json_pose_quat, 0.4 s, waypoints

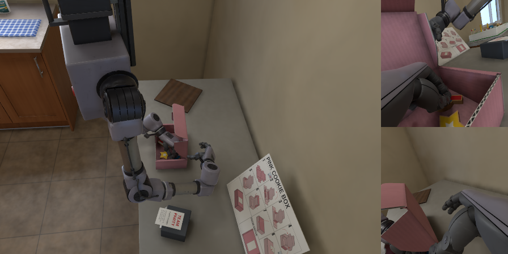R 362 -120 159, -35 71 -61, 90 44 0, 78, tips 15 0 124, 25 93 125, 5 93 125, -11 40 66, -27 37 59. L 273 -39 30, -1 -48 -88, -69 64 -34, 0, tips 15 -43 123, 21 -51 125, 5 -48 124, -11 -40 63, -27 -38 57. Base. Camera -28 -800 1252, 29 58 -76, 93 -36 8
{"right": {"position": [0.362, -0.120, 0.159], "rotation": [0.373, -0.475, -0.762, -0.233], "gripper": 0.078, "thumb": [0.015, 0.000, 0.124], "index": [0.025, 0.093, 0.125], "middle": [0.005, 0.093, 0.125], "ring": [-0.011, 0.040, 0.066], "little": [-0.027, 0.037, 0.059]}, "left": {"position": [0.273, -0.039, 0.030], "rotation": [0.095, 0.357, -0.900, 0.229], "gripper": 0.000, "thumb": [0.015, -0.043, 0.123], "index": [0.021, -0.051, 0.125], "middle": [0.005, -0.048, 0.124], "ring": [-0.011, -0.040, 0.063], "little": [-0.027, -0.038, 0.057]}, "base": [0.000, 0.000, 0.000]}

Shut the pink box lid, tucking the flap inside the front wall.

{"right": {"gripper": 0.079, "thumb": [0.015, -0.001, 0.124], "index": [0.025, 0.092, 0.126], "ring": [-0.012, 0.040, 0.066], "little": [-0.027, 0.037, 0.058]}, "left": {"position": [0.279, -0.030, 0.028], "rotation": [0.096, 0.357, -0.901, 0.228], "thumb": [0.016, -0.050, 0.121], "index": [0.021, -0.045, 0.123], "middle": [0.005, -0.046, 0.123], "ring": [-0.011, -0.041, 0.060], "little": [-0.027, -0.039, 0.054]}}
